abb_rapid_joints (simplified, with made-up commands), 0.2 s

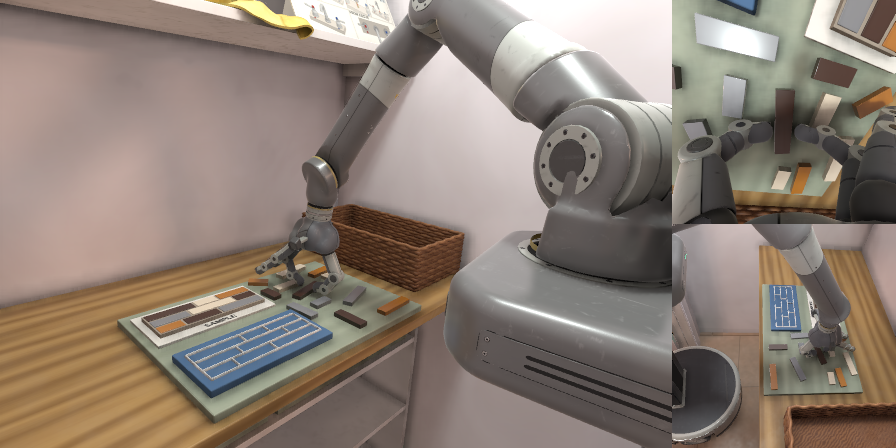R joints 35 53 18 97 -31 33 -20, 615 -207 30, 11 1 -99, 99 12 11, 26, tips 0 -26 158, 30 122 159, 0 23 161, -30 122 159. Torso joints 880. Base. Camera 40 512 441, 55 -79 -27, -81 -59 6
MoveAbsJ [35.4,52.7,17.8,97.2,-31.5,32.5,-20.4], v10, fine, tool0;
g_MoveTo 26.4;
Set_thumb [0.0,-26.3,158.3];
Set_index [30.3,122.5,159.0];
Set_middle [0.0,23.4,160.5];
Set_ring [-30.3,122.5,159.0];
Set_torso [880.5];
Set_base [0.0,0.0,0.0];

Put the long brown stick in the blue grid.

MoveAbsJ [35.3,53.3,17.5,96.9,-31.5,32.0,-20.2], v30, fine, tool0;
g_MoveTo 16.7;
Set_thumb [0.0,-21.9,158.2];
Set_index [30.3,124.9,156.7];
Set_middle [0.0,17.4,160.5];
Set_ring [-30.3,124.9,156.7];
Set_base [0.1,0.0,0.0];
